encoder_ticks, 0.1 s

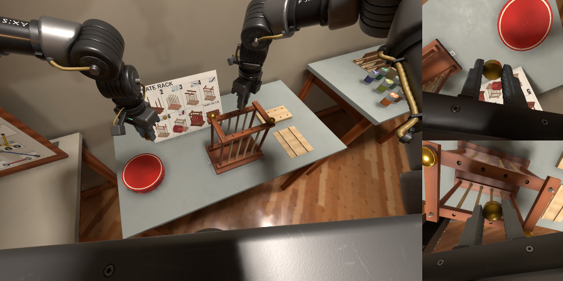R joints 111 12 -128 84 -59 24 -64, 590 -161 1121, 0 0 -100, 71 -70 0, 26. L joints 109 25 -114 117 -69 9 153, 463 179 1124, 0 0 -100, 45 89 0, 26. Torso joints 897. Base. Head -4 56. Camera 120 -5 1580, 56 -4 -83, -8 -100 0
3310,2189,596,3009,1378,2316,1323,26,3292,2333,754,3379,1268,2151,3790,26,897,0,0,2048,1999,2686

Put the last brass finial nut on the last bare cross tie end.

3292,2211,591,2944,1356,2329,982,0,3284,2235,766,3327,1281,2159,3830,0,896,0,0,2048,2001,2686
